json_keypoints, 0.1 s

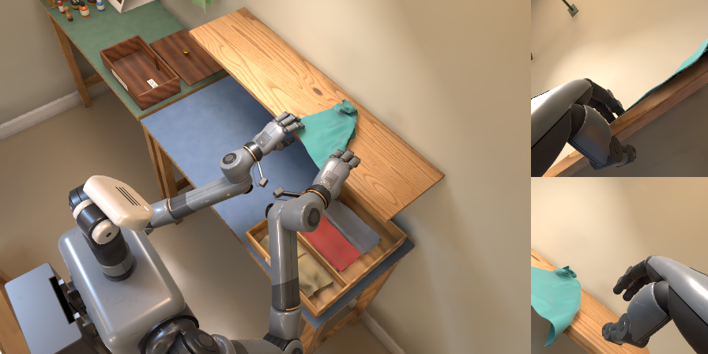R 643 -10 1283, 68 23 -70, 66 23 72, 46, tips 17 16 124, 26 78 125, 6 78 125, -15 78 121. L 675 213 1185, 90 8 -43, -43 -4 -90, 43, tips 17 -18 124, 26 -77 125, 6 -77 125, -15 -76 121. Base. Camera 42 -456 2259, 36 44 -82, 82 -57 5
{"right": {"points": [561.6, -38.2, 1366.2, 621.4, -17.7, 1259.1, 664.6, -2.9, 1306.0], "thumb": [17.2, 16.0, 123.5], "index": [26.4, 77.9, 125.1], "middle": [5.6, 78.3, 124.8], "ring": [-15.4, 78.1, 120.7]}, "left": {"points": [567.6, 203.1, 1236.8, 662.0, 211.4, 1156.7, 688.9, 213.9, 1213.2], "thumb": [16.7, -17.6, 123.5], "index": [26.2, -76.7, 125.0], "middle": [5.6, -76.7, 124.7], "ring": [-15.2, -75.8, 121.0]}, "base": [0.0, 0.0, 0.000]}

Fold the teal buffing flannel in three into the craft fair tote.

{"right": {"points": [562.1, -37.5, 1365.9, 621.9, -17.0, 1258.7, 665.1, -2.2, 1305.6], "thumb": [17.3, 15.9, 123.5], "index": [26.3, 77.9, 125.0], "ring": [-15.4, 78.2, 120.7]}, "left": {"points": [559.6, 200.2, 1234.6, 654.3, 211.8, 1155.9, 679.8, 215.1, 1209.7], "thumb": [16.7, -17.7, 123.5], "index": [26.2, -72.7, 125.0], "middle": [5.6, -74.3, 123.7], "ring": [-14.8, -75.9, 120.9]}}
